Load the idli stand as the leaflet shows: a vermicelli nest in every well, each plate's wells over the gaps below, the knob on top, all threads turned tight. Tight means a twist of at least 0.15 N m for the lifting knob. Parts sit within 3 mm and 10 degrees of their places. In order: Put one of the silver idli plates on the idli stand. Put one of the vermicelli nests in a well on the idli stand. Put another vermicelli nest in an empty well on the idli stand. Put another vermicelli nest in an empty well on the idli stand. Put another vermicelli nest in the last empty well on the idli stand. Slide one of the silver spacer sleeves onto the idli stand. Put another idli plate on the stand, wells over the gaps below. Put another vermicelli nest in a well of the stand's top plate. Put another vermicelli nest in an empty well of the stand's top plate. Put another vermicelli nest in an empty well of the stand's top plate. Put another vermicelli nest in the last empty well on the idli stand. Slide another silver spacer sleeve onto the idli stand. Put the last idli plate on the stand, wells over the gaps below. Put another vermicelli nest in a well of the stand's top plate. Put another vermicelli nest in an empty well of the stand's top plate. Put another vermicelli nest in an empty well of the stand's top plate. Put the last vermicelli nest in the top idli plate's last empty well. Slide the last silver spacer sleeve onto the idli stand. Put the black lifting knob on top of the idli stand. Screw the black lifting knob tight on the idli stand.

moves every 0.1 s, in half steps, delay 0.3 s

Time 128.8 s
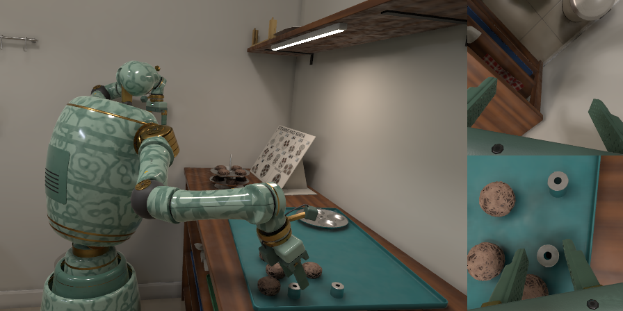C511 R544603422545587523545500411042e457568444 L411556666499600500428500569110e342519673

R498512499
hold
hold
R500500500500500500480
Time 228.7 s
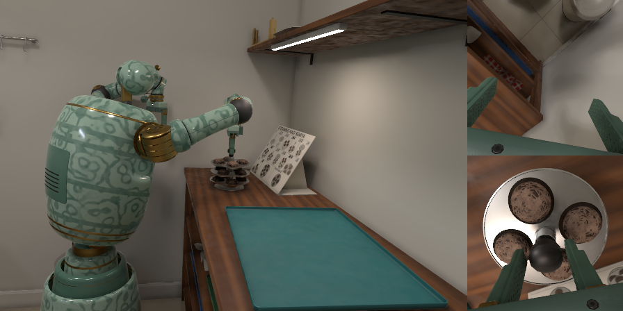C511 R504572630500600500494500600046e509519558 L411556666499600500428500569110e342519673

R499498498500500500490
R499498498500508500490
R499500498500544500490e504510499
R499500498500584500500
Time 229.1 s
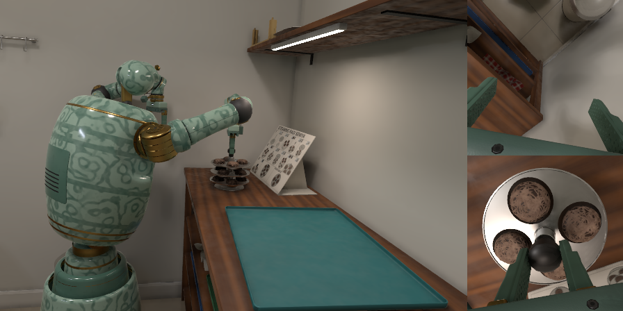C511 R504572630500600500494500600034e509519558 L411556666499600500428500569110e342519673

R499500498500604500500
R498500499501608498500
R498500499501606498500
R498500499501608498500
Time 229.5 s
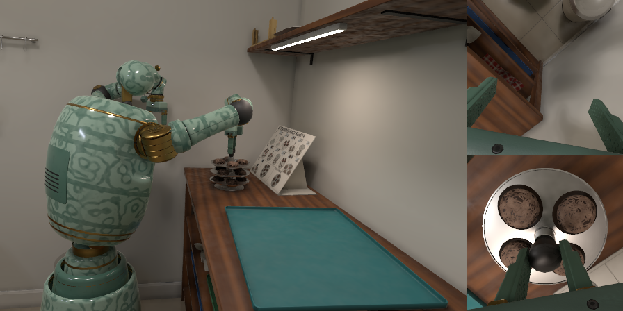C511 R504572630500600500535500594034e509521558 L411556666499600500428500569110e342519673

R499500498501608498500
R501500498501608498500
R500500500501606498500
R500500500501608496500
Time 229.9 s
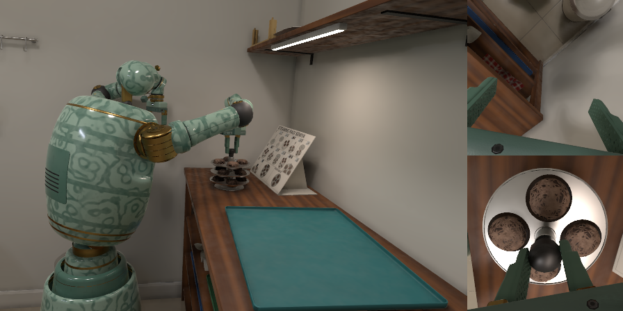C511 R504572630499600500591501541034e510522559 L411556666499600500428500569110e342519673

R500500500499608496500e503518503
R500500500499608498500
R500500500499608498500
R500500500499608498500
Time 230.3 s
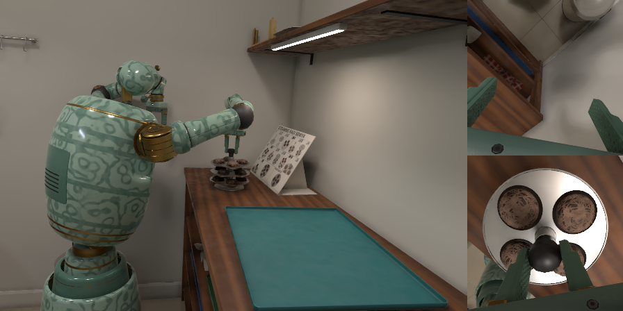C511 R504572630499600500593501464034e510524559 L411556666499600500428500569110e342519673

R501500498499606498500
R501500498499606498500
R501500498499608498500
R499500498499610498500
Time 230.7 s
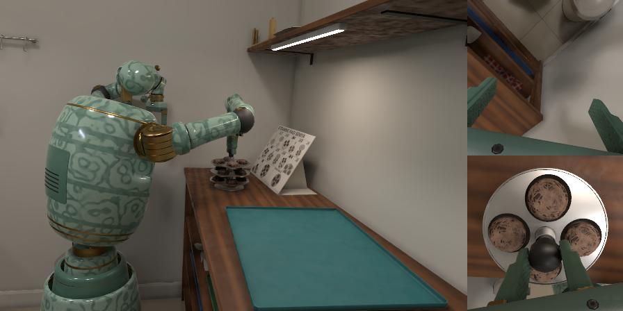C511 R504572630499600500539501408034e511528559 L411556666500600500428500569110e342519673

R498500499499606498500
R498500499500608500500
R499500498500608500500
R499500498500608500500
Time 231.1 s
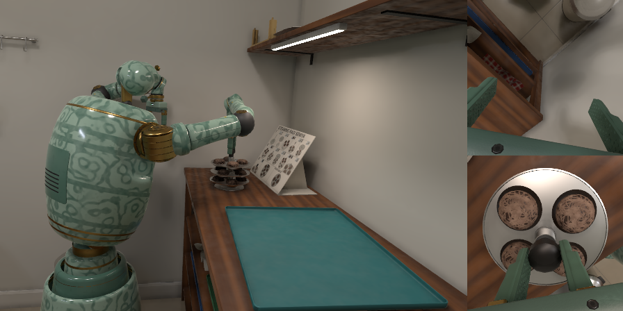C511 R504572630500600500462500408034e512531560 L411556666500600500428500569110e342519673

R499500498500606500500
R499500498501606498500
R498500499501608498500e500526506
R498500499501600498500
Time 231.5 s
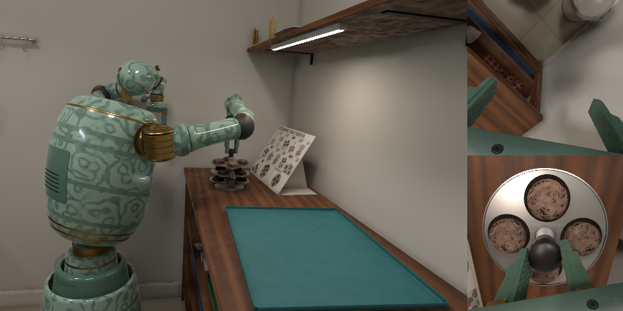C511 R505572630500600500407500462034e512534561 L411556666499600500428500569110e342519673

R498500499501564498500
R499500498500524500500
hold
hold
